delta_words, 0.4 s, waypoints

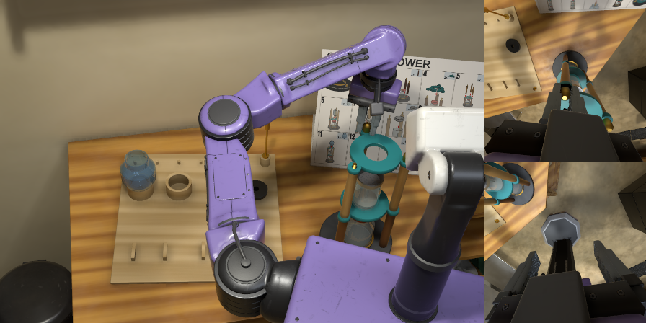R 443 969 777, 0 100 0, 96 0 -28, 94. L 282 1050 1059, 0 100 1, 95 0 -32, 17. Base. Camera 1377, 2 74 67, 100 -2 0

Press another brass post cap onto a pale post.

R away 1 L up 5 near 1 tipnear 1 close 10 B500500500
